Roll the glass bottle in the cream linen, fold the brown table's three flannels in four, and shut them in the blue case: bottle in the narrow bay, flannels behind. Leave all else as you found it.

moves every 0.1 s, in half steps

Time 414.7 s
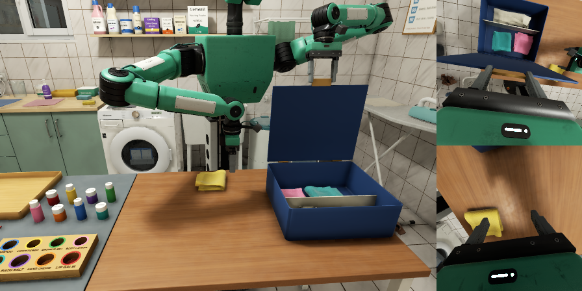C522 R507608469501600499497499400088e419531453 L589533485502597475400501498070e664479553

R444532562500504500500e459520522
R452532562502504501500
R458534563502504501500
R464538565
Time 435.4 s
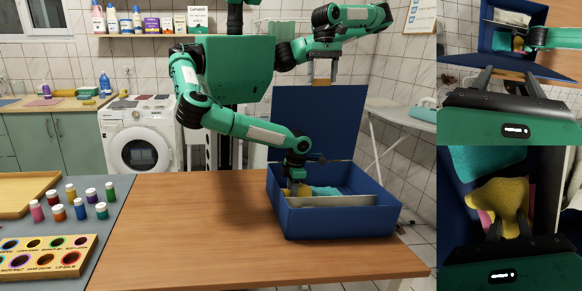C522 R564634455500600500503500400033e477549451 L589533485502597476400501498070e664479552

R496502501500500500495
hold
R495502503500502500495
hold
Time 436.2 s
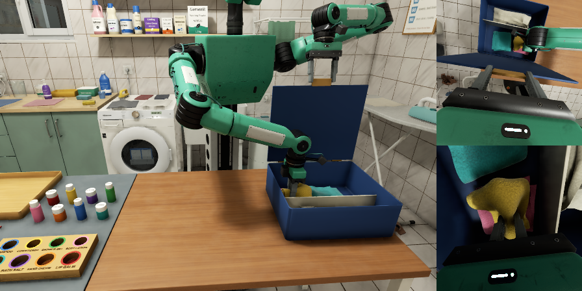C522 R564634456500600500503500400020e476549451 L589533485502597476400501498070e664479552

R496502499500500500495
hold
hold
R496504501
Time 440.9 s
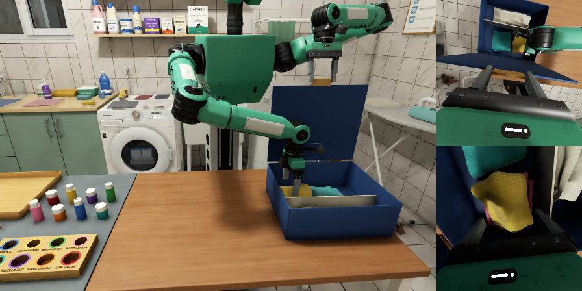C522 R563624457500600499502499400106e474543449 L589533485502597476400501498070e664479552

R496454499
R496462499
R498474501
R498486499
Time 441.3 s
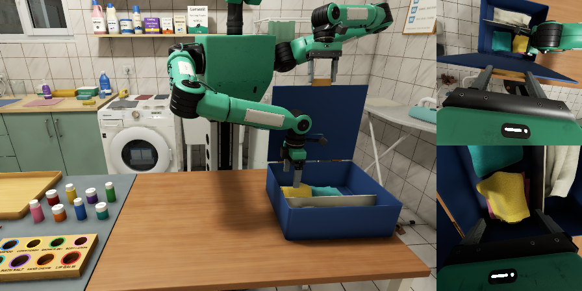C522 R562616457500600499502499400106e473539448 L589533485502597476400501498070e664479552

hold
hold
hold
R503498503500508500495
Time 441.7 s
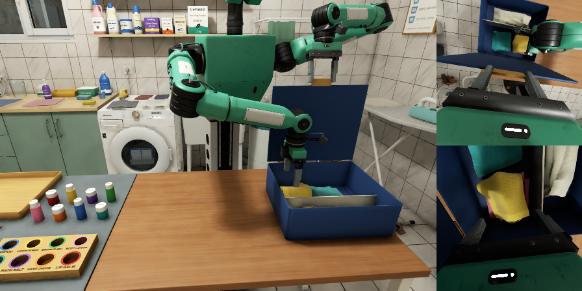C522 R563615456500600499501499400106e473539448 L589533485502597476400501498070e664479552

R510496503500518500500
R514496504500526500495
R516496502500532500500
R518494503500532500495
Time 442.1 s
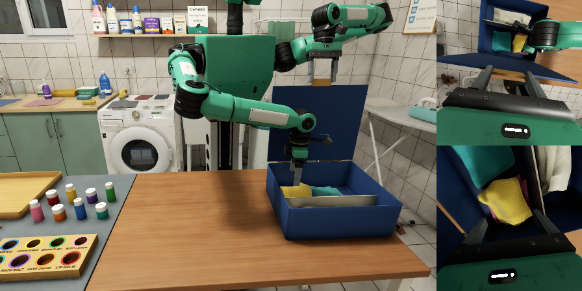C522 R566615457500600500480500402092e476540449 L589533485502597476400501498070e664479552

R518494503500532500500
R517496505500534500495
R515498504500534500500
R514498504500532500495
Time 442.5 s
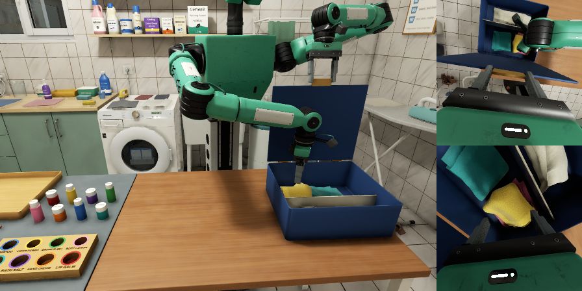C522 R571614457499600500456500410082e480541450 L589533485502597476400501498070e664479552

R514498504501534498500
R514498504501534498495
R512498503500532500500
R510498503500532500495
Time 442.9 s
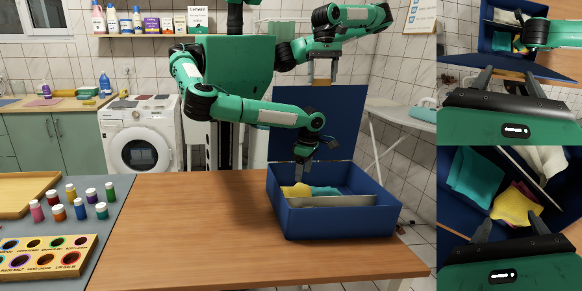C522 R574614458500600501435500424072e482543451 L589533485502597476400501498070e664479552

R509498505498534499500
R509498505498534499495
R508500502500532500500
R508502502500534500495
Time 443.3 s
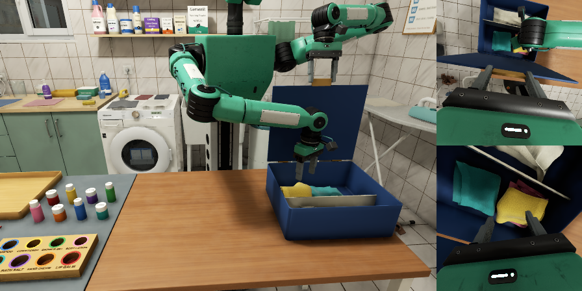C522 R576615458500600500417500444062e484544452 L589533485502597476400501498070e664479552

R507502504500534500500
R507502506500532500496
R507502504500532500500
R505502503500534500500
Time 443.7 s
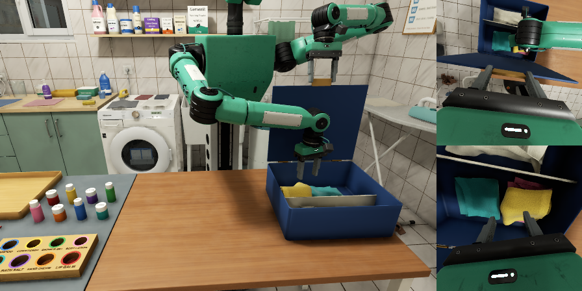C522 R578615459500600500406500467058e486546453 L589533485502597476400501498070e664479552

R505504503500534500500
R505504505500534500500
R503504505500532500500
R501504504500524500500
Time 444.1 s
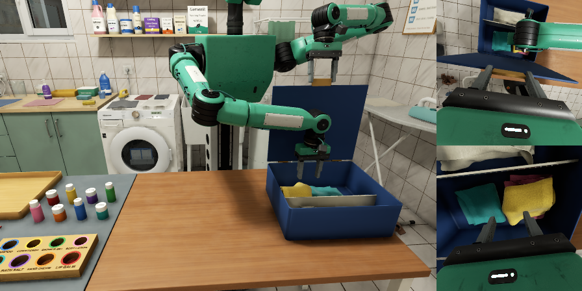C522 R580617459500600500400500492058e488547454 L589533485502597476400501498070e664479552

R501502504500516500500
R499500502500510500500
hold
hold
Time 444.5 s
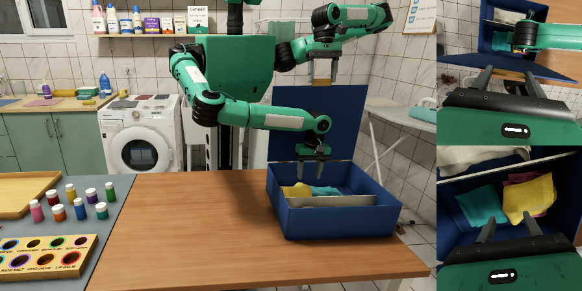C522 R580617460500600500400500498058e488548454 L589533485502597476400501498070e664479552

R498508501498498499495
R497518503
R497528503500500500495
R495534503500500500495
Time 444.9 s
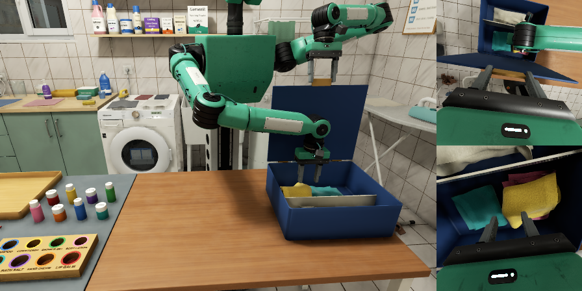C522 R580622460500600500400500497048e488550455 L589533485502597476400501498070e664479552

R495538503
R497538503
R499536504
R497534503
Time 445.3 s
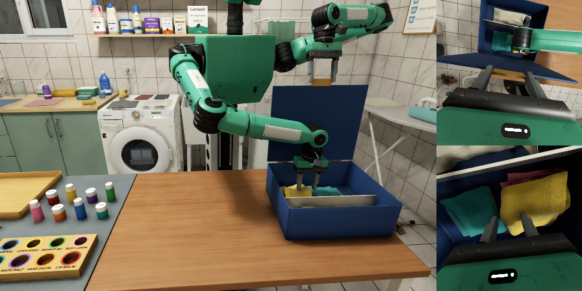C522 R580631460500600500400500497048e489555457 L589533485502597476400501498070e664479552

R498526501
R498520501
hold
R496506501
hold
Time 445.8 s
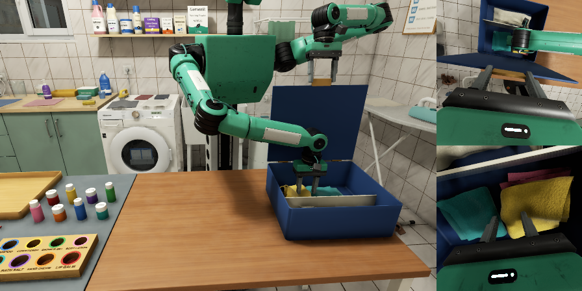C522 R580634460500600499400500497048e490557458 L589533486502597476400501498070e664479552

hold
R494504500501500498495
R491504502
R491506502500500500495
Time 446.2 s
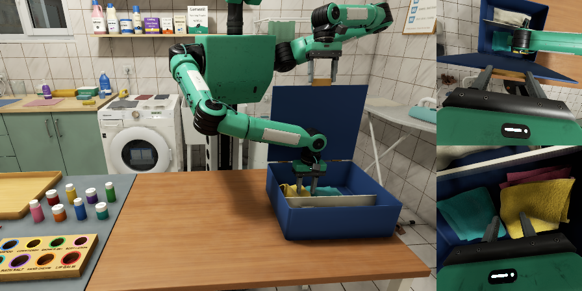C522 R579634460500600499400500497043e489557458 L589533486502597476400501498070e664479552

R492504500500500500495
R492502500
R492500500501500498495
hold
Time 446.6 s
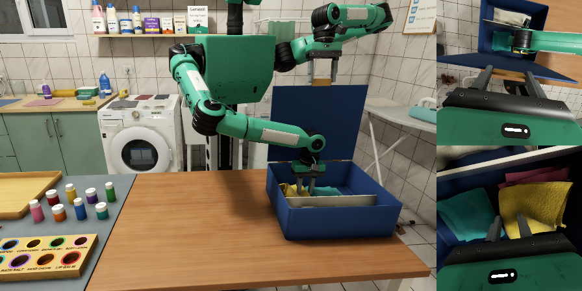C522 R578634460500600499400500497032e488557457 L589533486502597476400501498070e664479552

R498502501500500500495
R498502501
R498500501500500500495
hold
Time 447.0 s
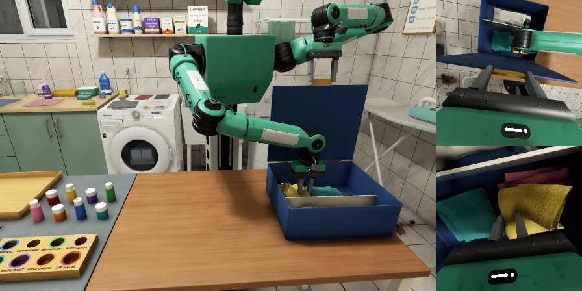C522 R578635460499600499400499497023e488557457 L589533486502597476400501498070e664479552

R498500501501500498495
hold
R498500501501500498495
hold
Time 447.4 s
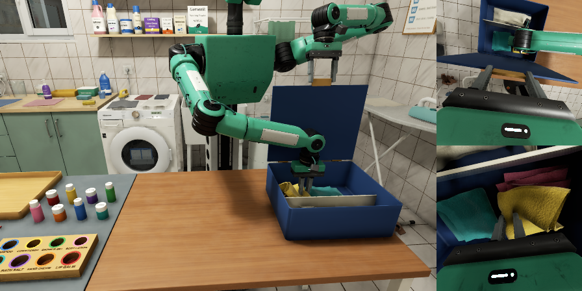C522 R578635460500600500400500497016e488557457 L589533485502597476400501498070e664479552

R499500502500500500495
hold
R498500501501500498495
hold
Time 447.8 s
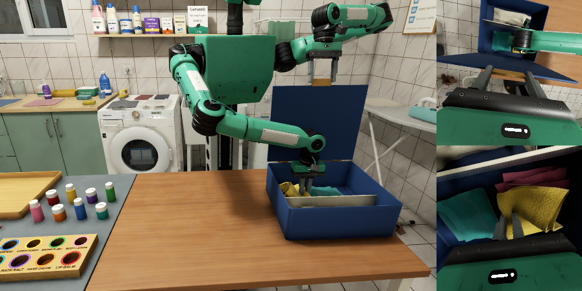C522 R578635460500600500400500498013e488557457 L589533485502597476400501498070e664479552

hold
hold
R496486501500500500496
R494470498
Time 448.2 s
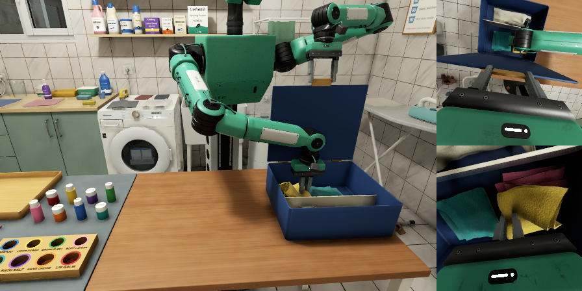C522 R578633460500600500400500497012e488556457 L589533485502597476400501498070e664479552

R490458497500500500504
R486450496
R482448497e484468483
R476448498
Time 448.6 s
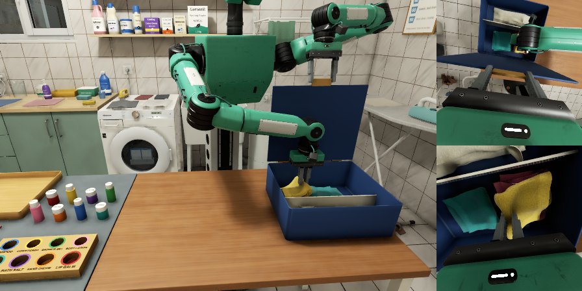C522 R575622459500600499400500498011e484551454 L589533485502597476400501498070e664479552

R472450497
R470450496
R472450497
R474450497
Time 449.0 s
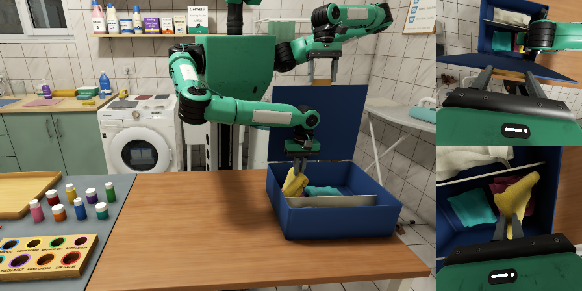C522 R569611458500600500400500498011e478545450 L589533485502597476400501498070e664479552

R478448498
R480450497
R486460498
R492472500
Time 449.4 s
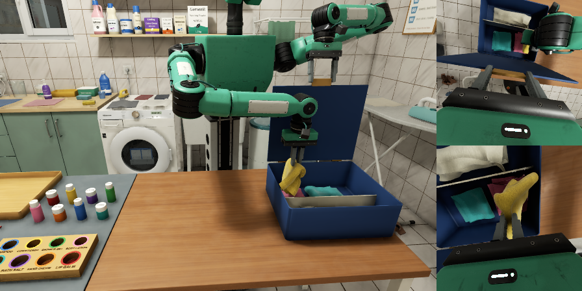C522 R566602458500600500400500498011e474540448 L589533485502597476400501498070e664479552

R496484501
hold
hold
hold
